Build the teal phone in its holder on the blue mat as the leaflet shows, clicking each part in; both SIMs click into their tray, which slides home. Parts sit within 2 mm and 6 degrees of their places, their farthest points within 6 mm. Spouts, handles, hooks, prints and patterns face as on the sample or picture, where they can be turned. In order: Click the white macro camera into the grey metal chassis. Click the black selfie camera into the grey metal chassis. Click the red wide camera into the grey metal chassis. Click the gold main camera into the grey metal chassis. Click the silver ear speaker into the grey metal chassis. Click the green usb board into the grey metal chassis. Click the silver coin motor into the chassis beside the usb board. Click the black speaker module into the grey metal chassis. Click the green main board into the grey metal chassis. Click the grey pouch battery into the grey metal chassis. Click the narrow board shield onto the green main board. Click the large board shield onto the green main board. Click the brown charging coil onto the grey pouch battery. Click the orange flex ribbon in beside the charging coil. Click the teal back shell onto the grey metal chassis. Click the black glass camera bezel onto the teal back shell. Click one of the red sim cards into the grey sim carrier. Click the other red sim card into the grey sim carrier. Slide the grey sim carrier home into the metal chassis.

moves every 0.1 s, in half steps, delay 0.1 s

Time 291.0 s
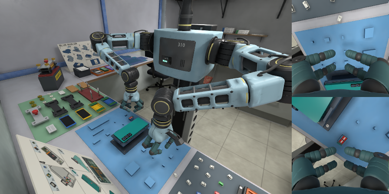C532 R481618405500600499401500511015t519485609i519515609m481515609r481485610e433533457 L514612337501600501422501438019t519518610i519482609m481482609r481518609e585532325

R522512501498604499500
R515516500500578500500
R509516500500550500500
R506512501500526500500
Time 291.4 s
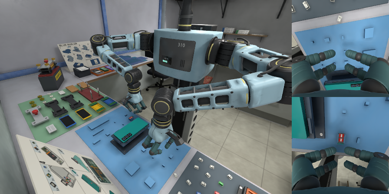C532 R485620405499600499423500563015t519485609i519515609m481515609r481485610e433537455 L514612337501600501422501438019t519518610i519482609m481482609r481518609e586532325

R504510502
R502508501
hold
hold
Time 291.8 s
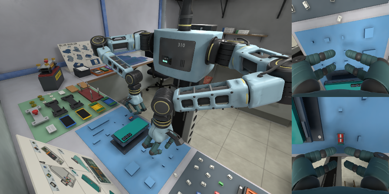C532 R485621404499600499426501567015t519485609i519515609m481515609r481485610e434538454 L514612337501600501422501438019t519518610i519482609m481482609r481518609e586533325

hold
R501500503
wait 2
R499506502500498500500
R499514502
R499518502503498499500
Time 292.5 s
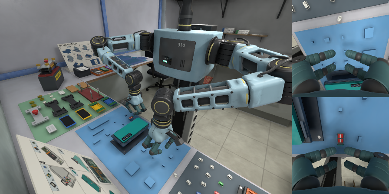C532 R485622405500600499425500567015t519485609i519515609m481515609r481485610e434539454 L514612337501600501422501438019t519518610i519482609m481482609r481518609e586533325

R499516502
R499512502
R501508503500498500500
R501506503
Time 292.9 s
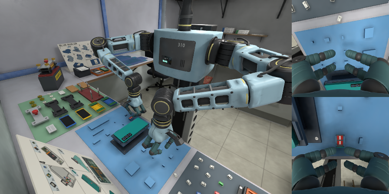C532 R485625405500600500425500566015t519485609i519515609m481515609r481485610e434540454 L514612337501600501422501438019t519518610i519482609m481482609r481518609e586533325

hold
hold
hold
R502502501
R502504501497502501500
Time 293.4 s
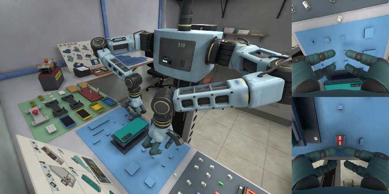C532 R485625405500600500425500566015t519485609i519515609m481515609r481485610e434540454 L514612337501600501422501438019t519518610i519482609m481482609r481518609e586533325

R502506501
hold
R502504501
hold
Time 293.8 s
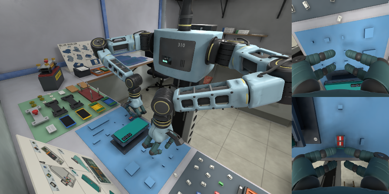C532 R485626405500600499425500566015t519485609i519515609m481515609r481485610e434541454 L514612337501600501422501438019t519518610i519482609m481482609r481518609e586533325

hold
hold
Rt500505500i500495500m500495500r500506500
hold
Rt500505500i500495500m500495500
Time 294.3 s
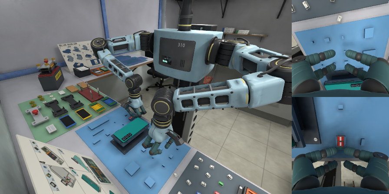C532 R485626404500600499425500566010t519487609i519514609m481513610r481487610e434541453 L514612337501600501422501438019t519518610i519482609m481482609r481518609e586533325

R499500502t500500499i500501500m500495500r500506500
Rt500499499m500495499r500506499
Ri500501499m500495499
Rt500502499i500497498m500499498r500501498
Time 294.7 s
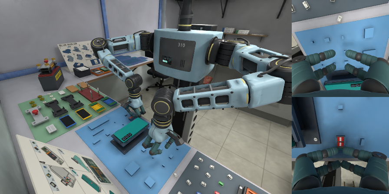C532 R485626404500600499425500566009t519488609i519513609m481507609r481494609e434541453 L514612337501600501422501438019t519518610i519482609m481482609r481518609e586533325

Rt500503499i500495498m500498498r500501498
hold
hold
R501496503
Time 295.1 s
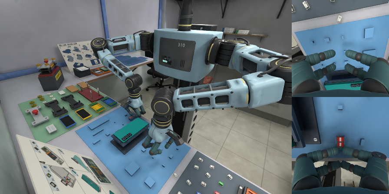C532 R485626405499600499425500566008t519488609i519512609m481507608r481494608e434541454 L514612337501600501422501438019t519518610i519482609m481482609r481518609e586533325

R501492503
R502486501
R502484501
R502486501
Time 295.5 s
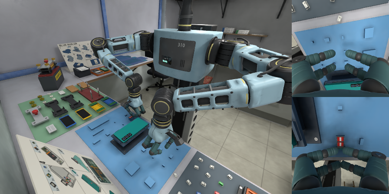C532 R485625405499600499425500566008t519488609i519512609m481507608r481494608e434541454 L514612337501600501422501438019t519518610i519482609m481482609r481518609e586533325

R501490503
R501492503
hold
hold
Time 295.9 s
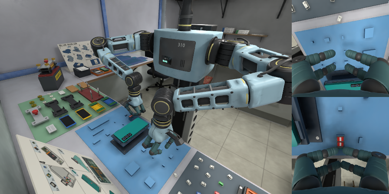C532 R485624405500600499425500566008t519488609i519512609m481507608r481494608e434540454 L514612337501600501422501438019t519518610i519482609m481482609r481518609e586533325

hold
hold
R502494501t500503498i500495497m500498498r500502498 L500498515505498504500t500509501i500491501m500491501r500509501
R502488501 L498496530509494509500
R508476497 L495492561521488518500i500493501m500493501r500507501
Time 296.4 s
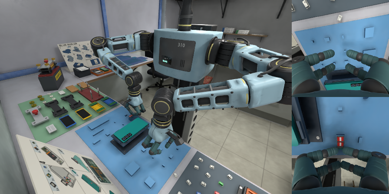C532 R485623405500600499425501566008t519488609i519512609m481507608r481494608e434539454 L514611339499600503422501437031t519524610i519477610m481477610r481523610e586533325

R518470493503500499500 L494490587530482526500
R540472483 L492490606537478534500
R562478473506500496500e523494434 L494490609538478537500
R579486465508500497500 L494492592532482532500e544516504
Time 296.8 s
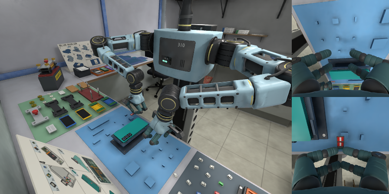C532 R488619403500600500425500567008t519488609i519512609m481507608r481494608e434538452 L512610351485597517428501430036t519526610i519474610m481474610r481526611e591535325

R582492462508500497500 L497492566524486524500
R569496467506500496500 L498498539515492515500
R550498476 L498502519
R524498485 L499506508
